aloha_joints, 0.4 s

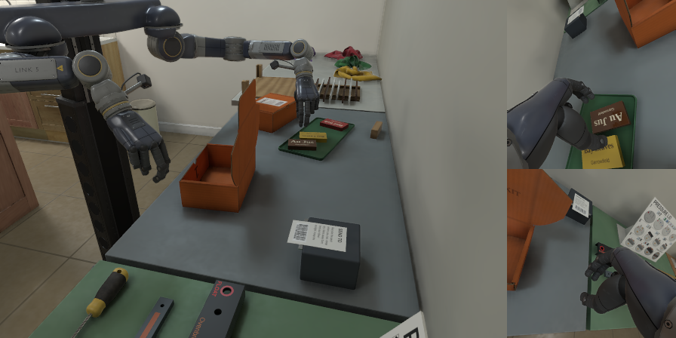R joints 66 98 -87 117 68 -67 58, 473 -231 169, 0 0 -100, 100 -1 0, 28, tips 15 25 124, 24 68 125, 6 69 125, -10 41 66, -22 39 60. L joints 71 81 -83 69 110 -72 -58, 519 394 105, 0 0 -100, -63 78 0, 70, tips 15 -4 125, 24 -89 125, 6 -89 126, -10 -40 66, -22 -39 60. Torso joints 572. Base. Camera 1030 -653 539, -49 72 -48, 83 56 -1
[1.241, 1.411, -1.448, 1.204, 1.919, -1.258, -1.019, 0.73, 0.015, -0.004, 0.125, 0.024, -0.089, 0.125, 0.006, -0.089, 0.126, -0.010, -0.040, 0.066, -0.022, -0.039, 0.060, 1.155, 1.716, -1.516, 2.039, 1.183, -1.169, 1.013, 0.30, 0.015, 0.025, 0.124, 0.024, 0.068, 0.125, 0.006, 0.069, 0.125, -0.010, 0.041, 0.066, -0.022, 0.039, 0.060, 0.572, 0.000, 0.000, 0.000]

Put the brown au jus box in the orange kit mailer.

[1.180, 1.408, -1.436, 1.157, 1.959, -1.354, -1.175, 0.72, 0.015, -0.004, 0.125, 0.023, -0.089, 0.125, 0.006, -0.090, 0.126, -0.010, -0.041, 0.065, -0.021, -0.039, 0.060, 1.155, 1.716, -1.515, 2.039, 1.184, -1.170, 1.013, 0.29, 0.015, 0.025, 0.125, 0.024, 0.068, 0.126, 0.006, 0.069, 0.126, -0.010, 0.041, 0.066, -0.021, 0.039, 0.060, 0.572, 0.000, 0.000, 0.000]
